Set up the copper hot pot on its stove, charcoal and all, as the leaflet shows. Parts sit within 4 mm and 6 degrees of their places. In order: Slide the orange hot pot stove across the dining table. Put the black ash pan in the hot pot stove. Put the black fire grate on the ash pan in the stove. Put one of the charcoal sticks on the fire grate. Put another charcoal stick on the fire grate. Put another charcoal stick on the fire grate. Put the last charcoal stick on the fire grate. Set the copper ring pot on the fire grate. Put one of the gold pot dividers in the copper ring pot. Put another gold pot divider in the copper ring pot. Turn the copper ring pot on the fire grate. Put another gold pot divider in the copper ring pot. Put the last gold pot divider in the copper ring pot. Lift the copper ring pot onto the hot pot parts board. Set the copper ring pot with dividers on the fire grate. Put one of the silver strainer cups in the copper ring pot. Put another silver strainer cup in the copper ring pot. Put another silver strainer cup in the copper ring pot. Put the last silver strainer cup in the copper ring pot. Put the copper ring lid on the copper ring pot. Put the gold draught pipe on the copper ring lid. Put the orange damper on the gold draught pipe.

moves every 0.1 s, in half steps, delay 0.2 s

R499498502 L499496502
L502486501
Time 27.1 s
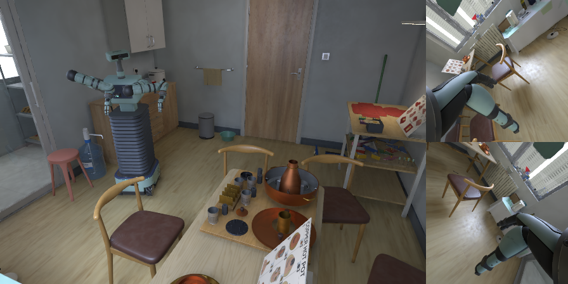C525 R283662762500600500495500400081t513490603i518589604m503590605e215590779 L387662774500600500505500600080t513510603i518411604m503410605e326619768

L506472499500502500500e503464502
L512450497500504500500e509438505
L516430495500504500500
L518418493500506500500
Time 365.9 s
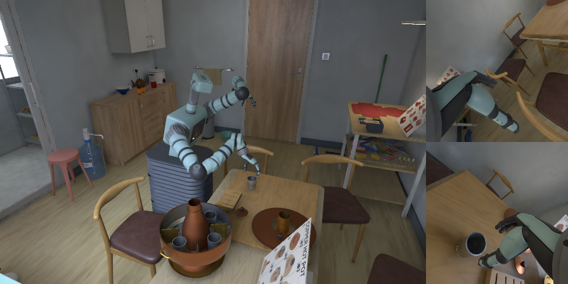C525 R550693570499600500577500436066t513500604i518579605m503579606e477674541 L563644735500600501412500547080t513510603i518411604m503410605e544605678

hold
hold
hold
hold
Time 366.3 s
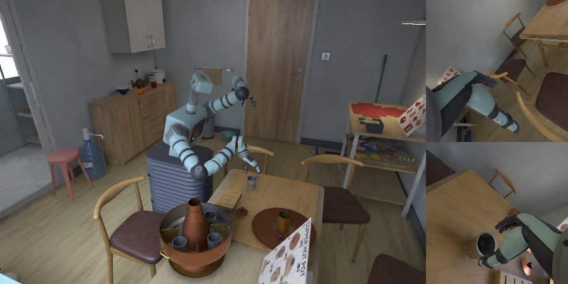C525 R551696571500600500577500436066t513500604i518579605m503579606e476676542 L562644735500600501412500547080t513510603i518411604m503410605e544605678

hold
R498498499
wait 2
R497496500
hold
R497498500
R499506502
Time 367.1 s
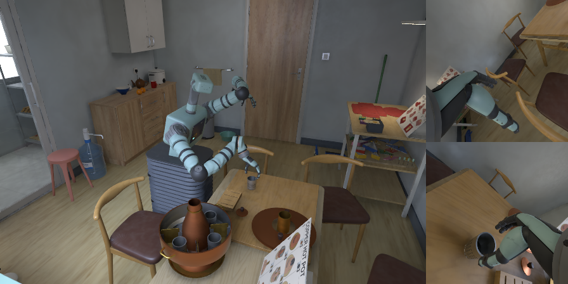C525 R551697570500600500577500436066t513500604i518579605m503579606e476676542 L563644735500600501412500547080t513510603i518411604m503410605e544605678

R499516502500502497500
R499524502
R497528500500500500500
R497522500
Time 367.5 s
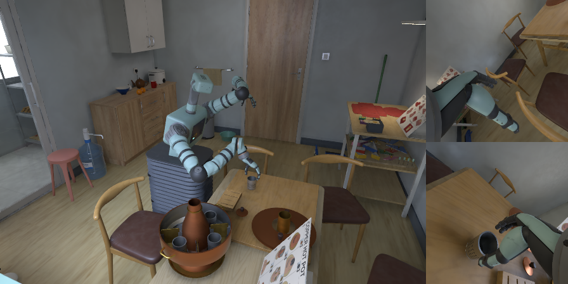C525 R551700570501600500577500436066t513500604i518579605m503579606e475678542 L563644735500600501412500547080t513510603i518411604m503410605e544605678

R499516502
hold
R497500500
hold
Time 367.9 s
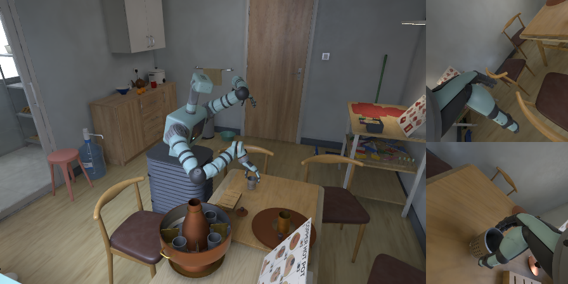C525 R551705570500600500577500436066t513500604i518579605m503579606e474680543 L563644735500600501412500547080t513510603i518411604m503410605e544605678

hold
Rt500503500i500497500m500498500
R499496502t500505500i500495500m500495500
Rt500505500i500495500
Rt500505500i500495500m500495500
Rt500505500i500495500m500495500
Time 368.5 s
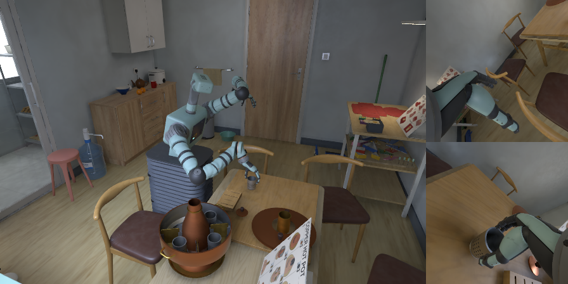C525 R551705570500600500577500436060t513503604i518575605m503576606e474680543 L563644735500600501412500547080t513510603i518411604m503410605e544605678

Rt500505500i500495500m500495500
Rt500504500i500495500m500495500
Rt500499500i501500500m500495500
Rt500501500i500499500m500499500
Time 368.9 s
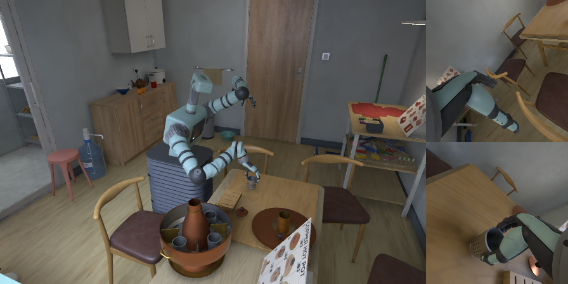C525 R551705570500600500577500436049t513508605i518569605m503569606e474680543 L563644735500600501412500547080t513510603i518411604m503410605e544605678

Rt500507500i500496500m500499500
Rt500514499i499493499m500498499
Rt500515499i500491499m500496499
hold
Rt501515498i500490499m501494499
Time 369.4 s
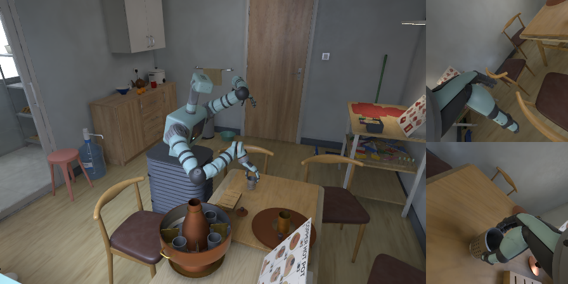C525 R551705570500600500577500436047t513510605i518568605m503569605e474680543 L563644735500600501412500547080t513510603i518411604m503410605e544605678

hold
Rt501514498
hold
R497492500
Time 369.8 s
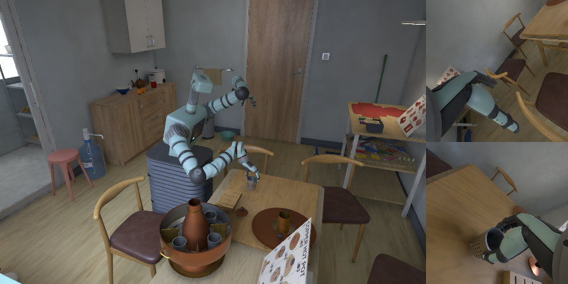C525 R551705570500600500577500436046t513510604i518568605m504569605e474680543 L563644735500600501412500547080t513510603i518411604m503410605e544605678

R497476500
R494456498
R482444484500504500500
R469442468500510500500
R452448448500514500500
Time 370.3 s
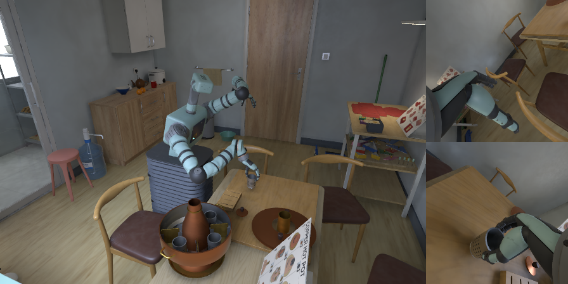C525 R549697569500600500576500435046t513510604i518568605m504569605e474676541 L563644735500600501412500547080t513510603i518411604m503410605e544605678

R437458431500518500500e442466460
R432462424500520500500e431466462
R430462423500520503500t502514498i499491499m500494499e427460466
R430462423500520503500e424458471
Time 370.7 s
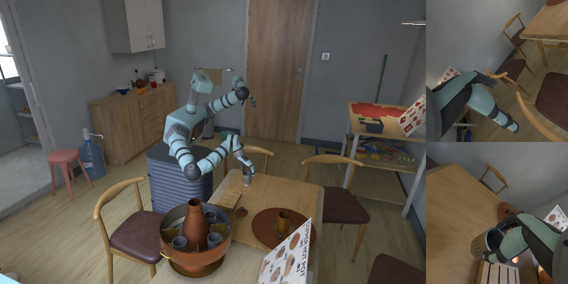C525 R537688555501600500567499426046t513510604i518567605m504569605e462668532 L562644735500600501412500547080t513510603i518411604m503410605e544605678

R430464423499520502500e420458476
R430464423499520502500e419456483
R430464420499520502500e419454490
R429464422499520502500e421454497
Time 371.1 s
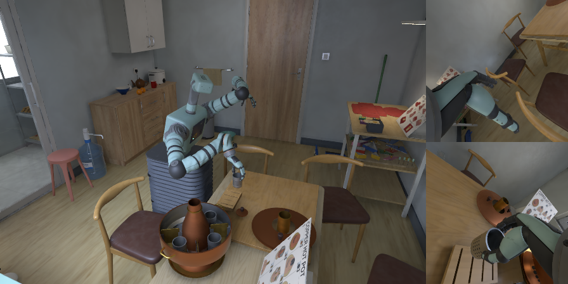C525 R522680538501600500556500417045t514510604i518568605m503568605e444658527 L562644735500600501412500547080t513510603i518411604m503410605e544605678

R429464422499520502500e422456503
R429462422499522502500e428460508
R430462423499522502500e437478509
R430464423499520502500e454498510
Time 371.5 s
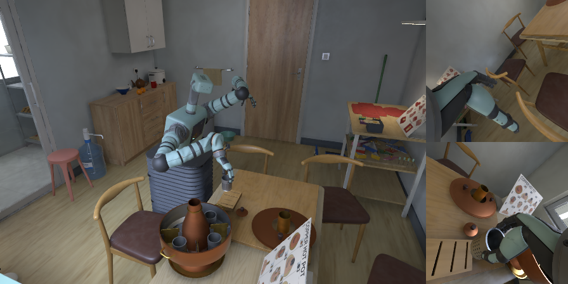C525 R507673521501600500542500409045t514510604i518568605m503568605e426648527 L562644735500600501412500547080t513510603i518411604m503410605e544605678

R429464422499520502500e463510509
R428464424499520502500e471516508
R428466424499520502500e481520505
R428466424499522502500e484514505
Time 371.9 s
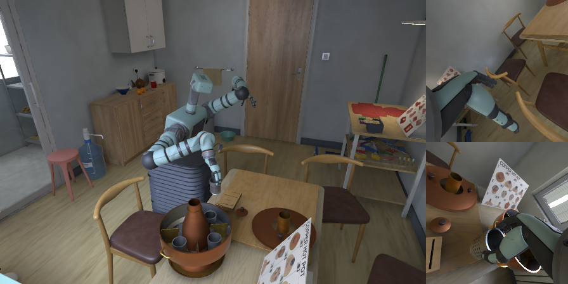C525 R494666506501600501531500405045t514510604i518568605m503568605e416651529 L562644735500600501412500547080t513510603i518411604m503410605e544605678

R430468423498522503500e493510502
R429466422498522503500
R428470424499522502500
R428468424499520502500
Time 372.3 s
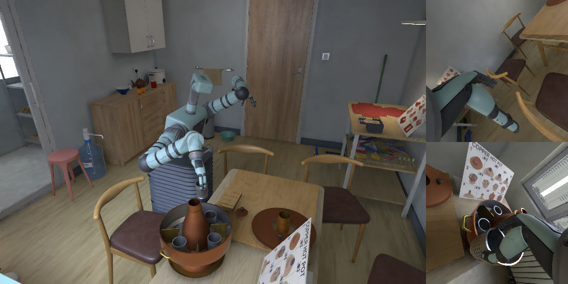C525 R480659488501600501516500401045t514510604i518568605m503568605e413653530 L562644735500600501412500547080t513510603i518411604m503410605e544605678

R431472426499520502500
R441486439498518503500e510500497
R454506454498514503500t500514499e510512497
R472540474497508500500e500538503
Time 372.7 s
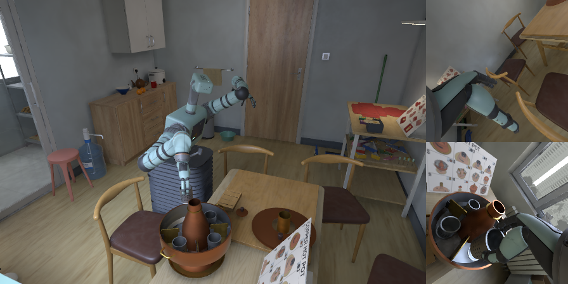C525 R463654470500600501500501400045t514510604i518568605m503568605e414652530 L562644735500600501412500547080t513510603i518411604m503410605e544605678

R486572489497504500500e494558508
R492590497e490566513
R496592502e491564515
R498574503e495550514
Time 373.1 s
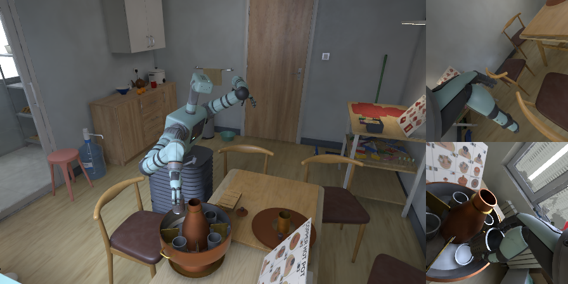C525 R460665466500600500496500400046t513510605i518567605m503568605e413663531 L562644735500600501412500547080t513510603i518411604m503410605e544605678

R499548504
R499522504
hold
hold
